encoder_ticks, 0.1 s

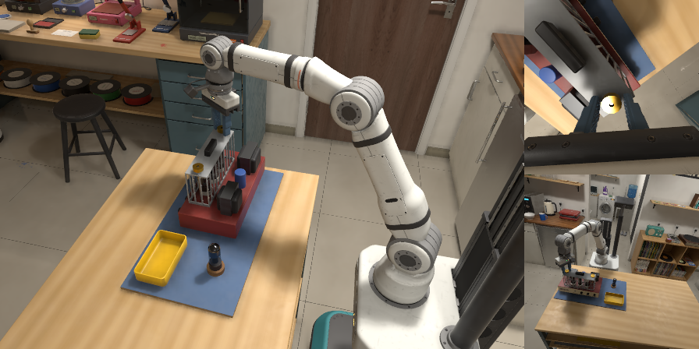R joints 19 27 65 0 88 -73, 613 -191 1051, 0 0 -100, 81 -59 0, 34. Torso joints 339. Base. Camera 314 731 1698, 14 -75 -65, -98 -21 2
2265,2353,2789,2049,3050,1219,34,339,0,0,2048

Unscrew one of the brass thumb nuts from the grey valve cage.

2265,2353,2789,2049,3050,1564,34,339,0,0,2048
